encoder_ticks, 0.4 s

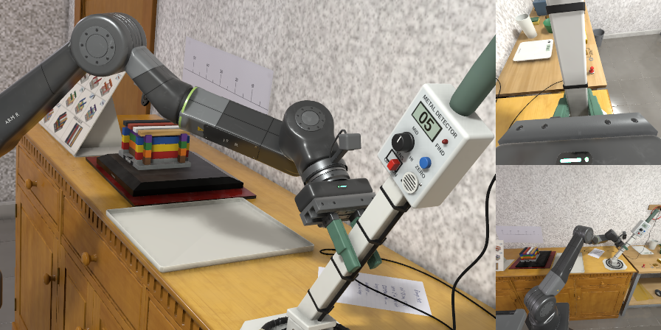R joints 42 59 44 -48 49 72, 555 -666 191, 1 -76 -64, -100 -2 0, 28. Torso joints 443. Base. Camera -39 -1327 559, 49 83 -27, 87 -48 10
2521,2725,2553,1496,2604,2864,28,443,0,0,2048

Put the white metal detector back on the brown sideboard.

2521,2727,2550,1498,2607,2861,60,444,0,0,2048
